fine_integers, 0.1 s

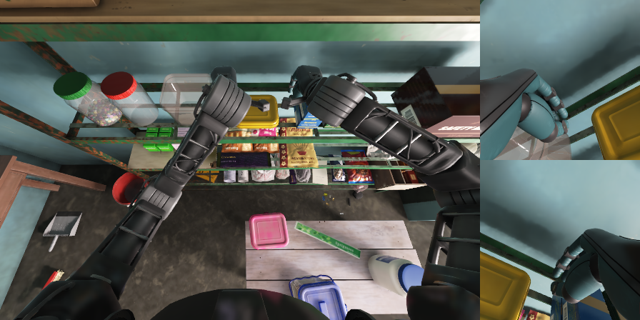R 592 -165 1260, 33 5 -94, 94 -10 32, 7, tips 15 37 123, 21 58 125, 4 61 125, -12 62 122. L 587 35 1260, 32 7 -94, -94 -10 -33, 3, tips 16 -40 122, 21 -57 124, 4 -59 125, -13 -61 122. Base. Head 0 69. Camera 216 0 1652, 36 0 -93, 0 -100 0
59160,-16483,125977,21595,19724,4125,737,1545,3719,12304,2106,5840,12451,393,6074,12482,-1243,6151,12158,58746,3490,125969,-21354,18995,-2822,286,1566,-3978,12214,2083,-5672,12412,404,-5856,12453,-1250,-6109,12194,0,0,0,-7,12000

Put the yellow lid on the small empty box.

61765,-16388,121779,21557,19708,4134,832,1545,3319,12504,2106,6040,12551,393,6074,12582,-1244,6142,12160,61450,3683,121770,-21333,19012,-2882,1020,1466,-3278,12414,2083,-6072,12512,404,-6056,12553,-1252,-6100,12196,-2,-5,-1,2,12000
